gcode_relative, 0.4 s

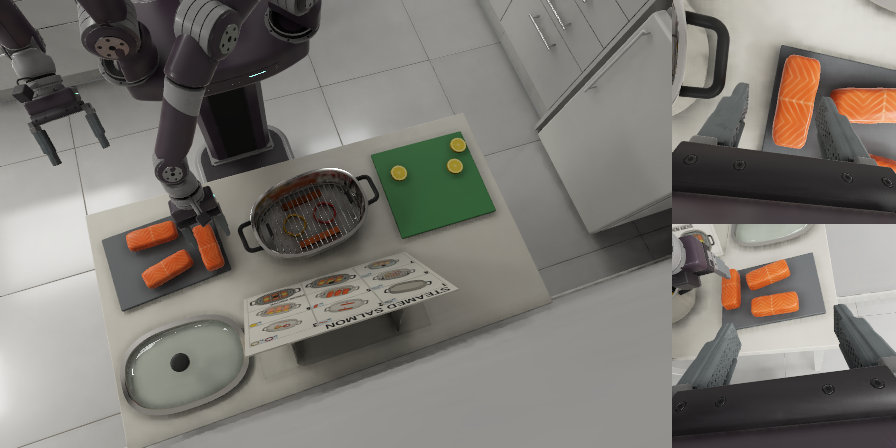R 221 -344 220, 80 7 -59, 5 -100 -5, 94. L 443 -150 84, 43 6 -90, 8 -100 -2, 67. Base. Camera 818 -42 1128, -28 16 -95, 35 94 6

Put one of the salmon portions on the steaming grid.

T1 G91 G1 X-8.9 Y-13.2 Z0.8 A0.0 B0.0 C-4.1 S94.0
T2 G91 G1 X-1.7 Y-7.3 Z-12.9
